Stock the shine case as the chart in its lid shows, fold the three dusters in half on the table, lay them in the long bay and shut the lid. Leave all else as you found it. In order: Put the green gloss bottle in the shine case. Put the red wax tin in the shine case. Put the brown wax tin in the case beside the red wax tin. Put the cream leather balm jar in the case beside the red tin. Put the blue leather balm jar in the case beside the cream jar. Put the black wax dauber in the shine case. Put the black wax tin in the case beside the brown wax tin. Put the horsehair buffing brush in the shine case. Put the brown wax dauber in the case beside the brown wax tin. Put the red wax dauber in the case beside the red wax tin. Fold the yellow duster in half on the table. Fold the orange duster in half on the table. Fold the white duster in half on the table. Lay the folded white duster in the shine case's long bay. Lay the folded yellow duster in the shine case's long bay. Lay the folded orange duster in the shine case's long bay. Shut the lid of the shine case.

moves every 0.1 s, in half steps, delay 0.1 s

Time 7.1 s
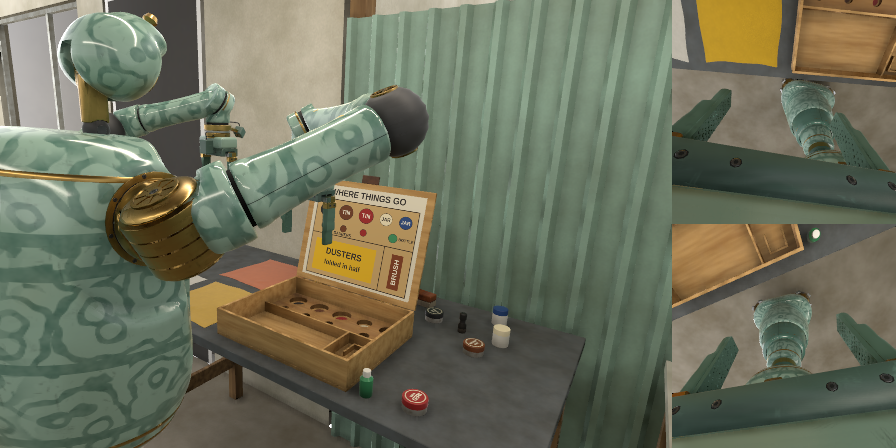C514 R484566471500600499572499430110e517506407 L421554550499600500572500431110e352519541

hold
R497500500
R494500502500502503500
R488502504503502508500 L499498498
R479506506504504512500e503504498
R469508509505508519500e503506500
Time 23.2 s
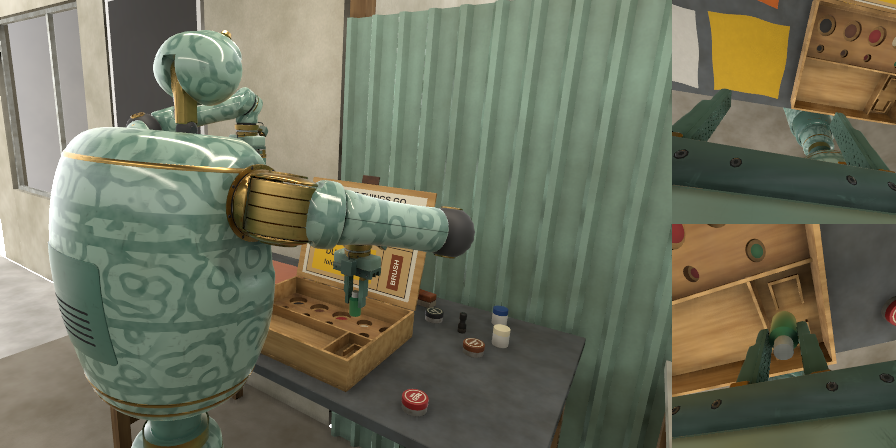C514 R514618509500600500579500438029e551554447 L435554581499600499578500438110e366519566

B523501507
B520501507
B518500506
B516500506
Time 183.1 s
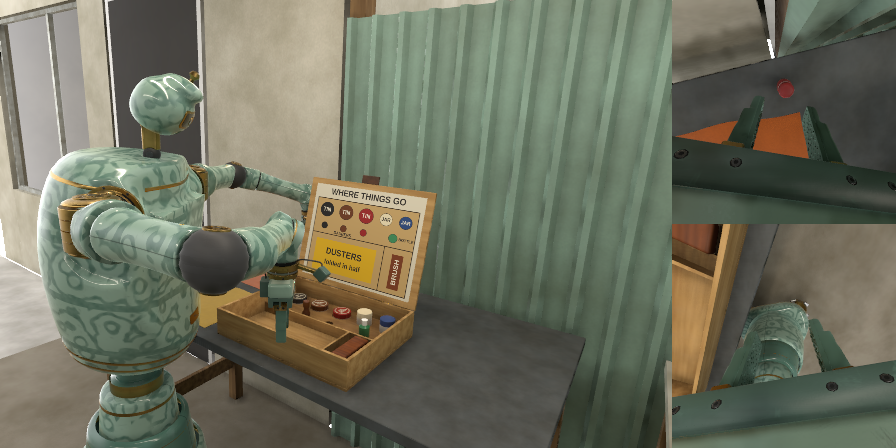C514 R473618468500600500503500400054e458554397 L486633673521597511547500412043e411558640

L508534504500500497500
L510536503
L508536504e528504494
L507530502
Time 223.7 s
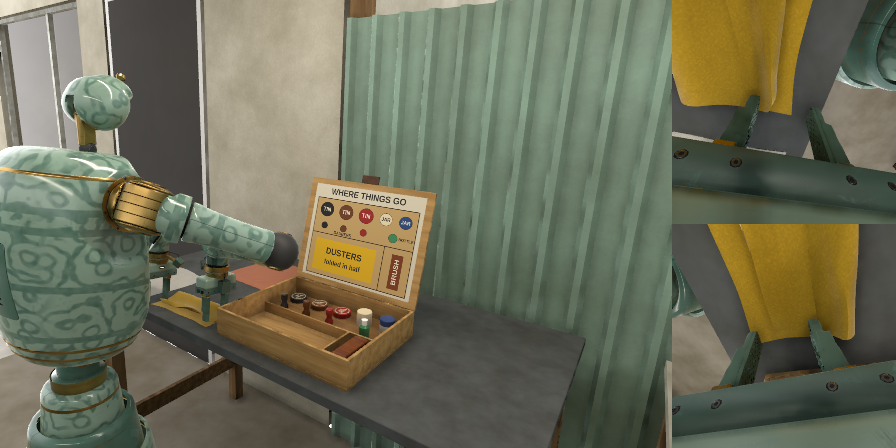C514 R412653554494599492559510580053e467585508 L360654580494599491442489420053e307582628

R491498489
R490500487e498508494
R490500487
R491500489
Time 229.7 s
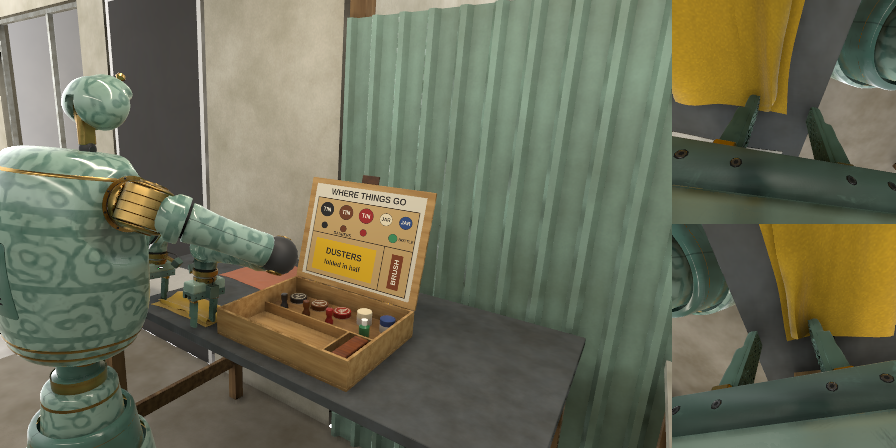C514 R406653546494599492559510580053e467587506 L359654579494599491442489420053e307582627

R493500488 L491500489
R491500489 L493500488
R490500487 L493500488
R491500489 L491500489
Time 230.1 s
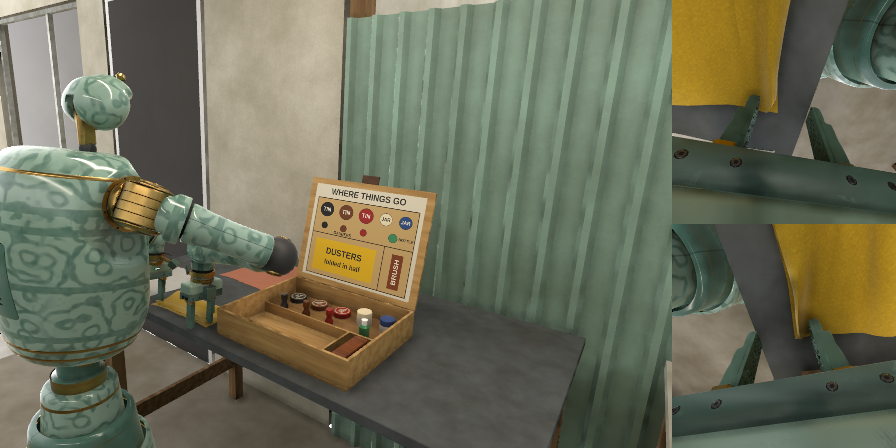C514 R405653544494599492559510580053e467587506 L358654577494599491442489420053e307582627

R493500491 L491500489
R493500491 L494500492
R494500492 L495500494
R495500494 L495500494
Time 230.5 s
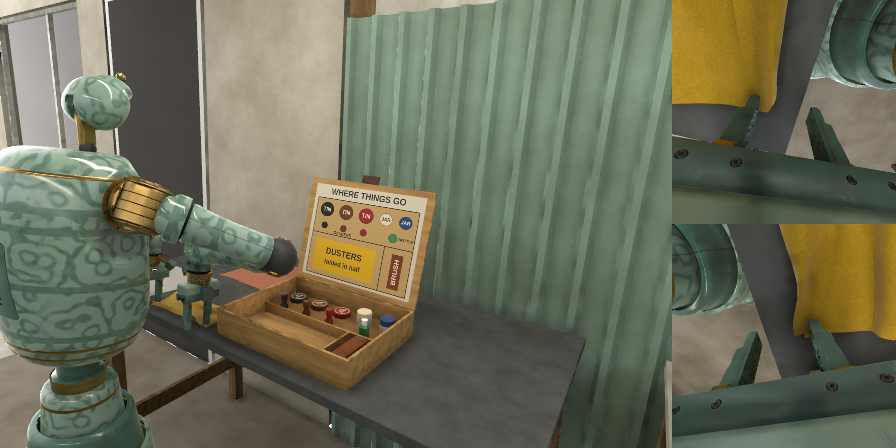C514 R403653541494599492559510580053e466588505 L356654575494599491442489420053e307583627

R496500495 L496500495
L498500497
hold
hold
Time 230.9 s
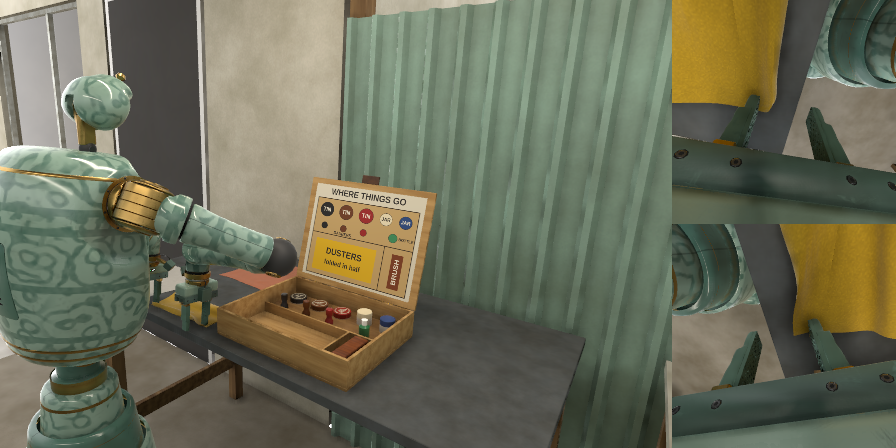C514 R403653541494599492559510580053e466588505 L356654574494599492442489420053e307583627

R499492498 L499494498
R500484500 L499488498
R502480503 L501482502
R505480506500500500503 L505482506502500499506
R512486516502500499500 L511488514503500498500
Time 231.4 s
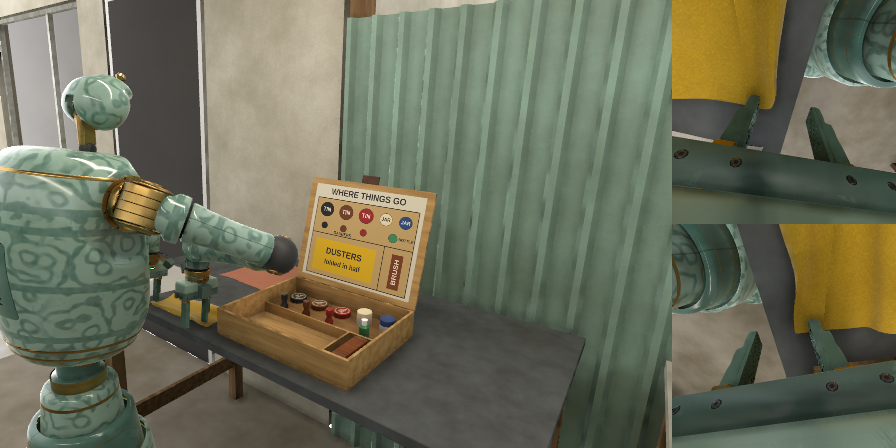C514 R403651541494599492559510580053e467586506 L356652574494599491442489420053e307582628

R519494528503500498500 L517494525503500498511
R527498538505500496500 L523498533505500496500
R529500541505500496504 L525500536506500495507
R530500542505500496500 L527500538506500495500
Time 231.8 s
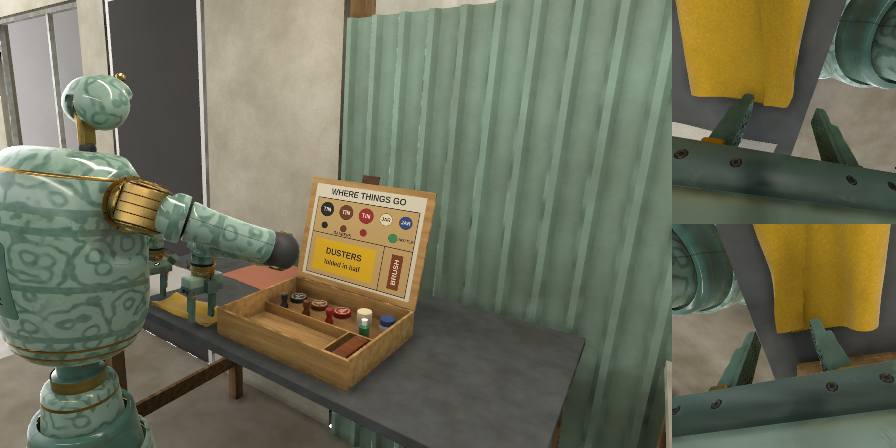C514 R407649546495600494559508580056e468584507 L359650579496600494441493419065e307580628

R530500542506500495500 L525500539505500496506
R530500542506500495500 L525500539505498496500
R529500541505500496503 L527500538506498495500
R528500539505500496500 L526500533
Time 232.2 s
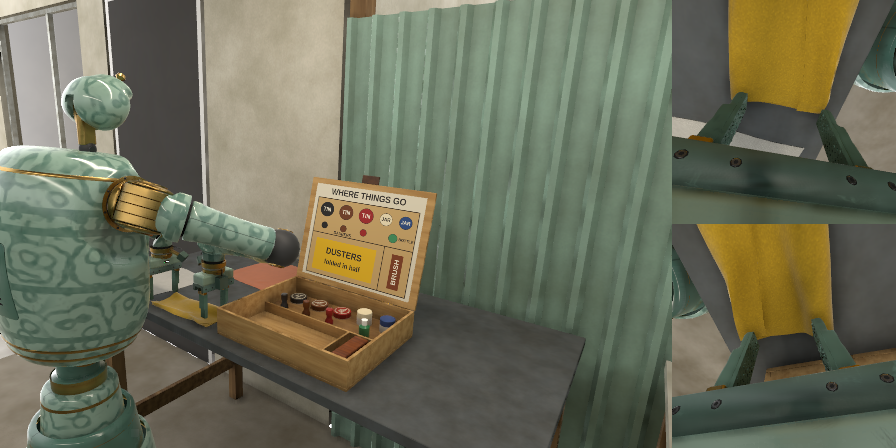C514 R414649557499600498559503581063e467583509 L365650588499600498442498419078e307578629

R527502535 L523502530
R522502528 L518502527502500499500
R518502524 L514502522
R515502519 L512502516
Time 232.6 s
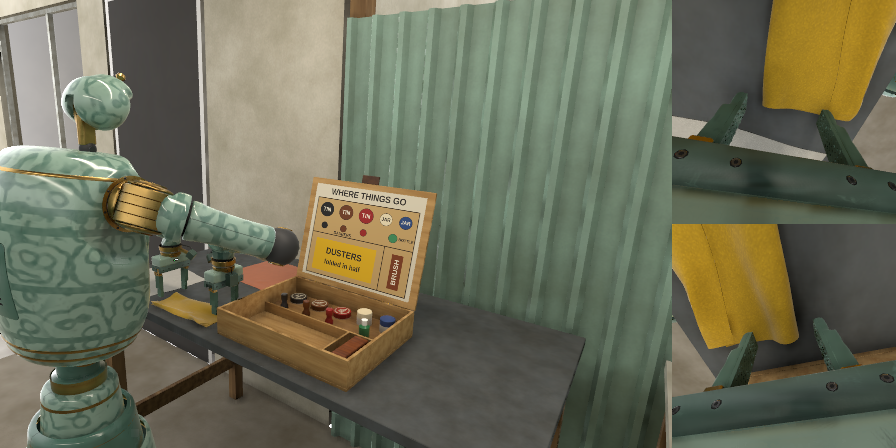C514 R419650564500600499559501581063e467582510 L370651595500600500442500419078e308578629

R511502514 L509502511
L505500506
hold
hold
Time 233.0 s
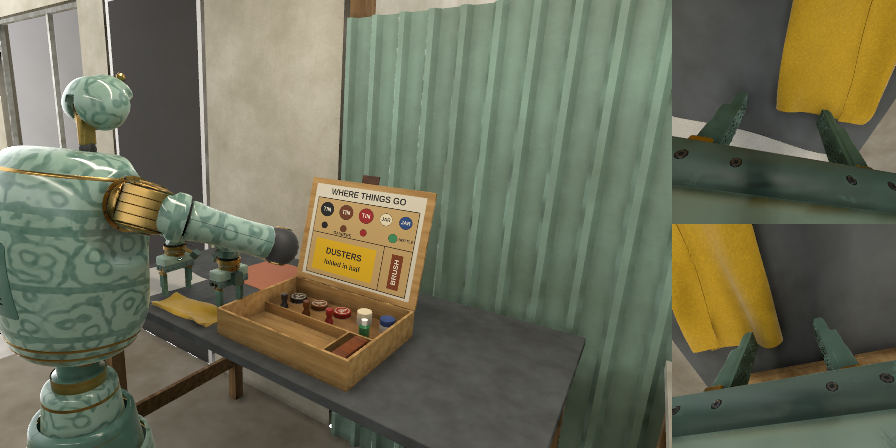C514 R421650566500600499559501581063e467582511 L372651597500600500442500419078e309578629

hold
R499502496500500500508 L499502498500500500503
R497506492500500500522 L499504498500500500507
R496508488502500499500 L500508497
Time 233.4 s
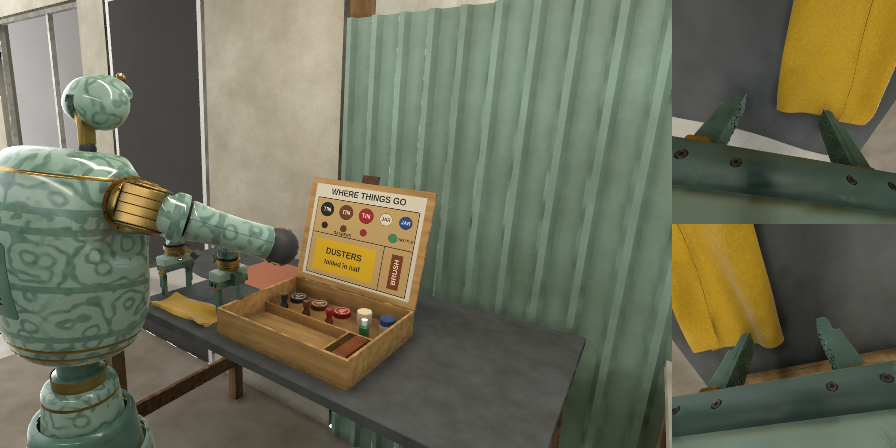C514 R421651566500600499559501581083e467583511 L372652597500600500442500419085e309578629

R496510485502500499508 L501510494
R497508487 L499508496
R497506490 L500506497
R498504494
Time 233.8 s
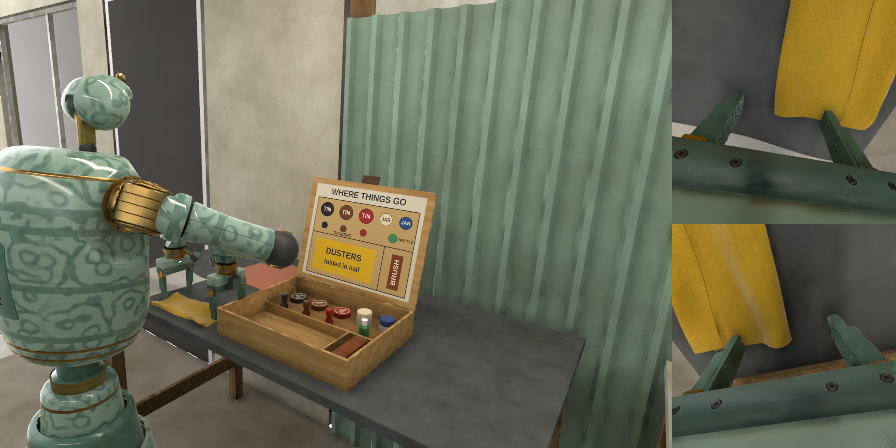C514 R420653563500600500559500581093e467584509 L372654596500600500442500419085e309580628

L500500500500500500503
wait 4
L499500498
hold
R500500500 L499502498
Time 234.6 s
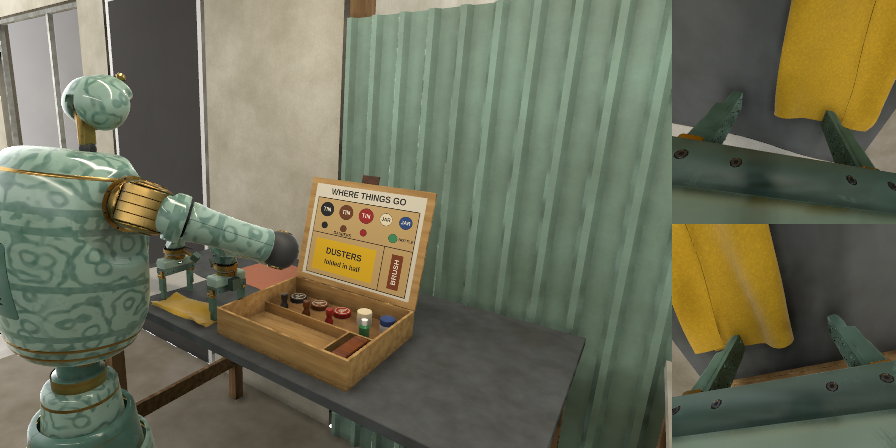C514 R420653563500600500559500581093e467584509 L372654596500600500442500419088e309580628

R500502500
L500502500
R499502498 L500502500
hold
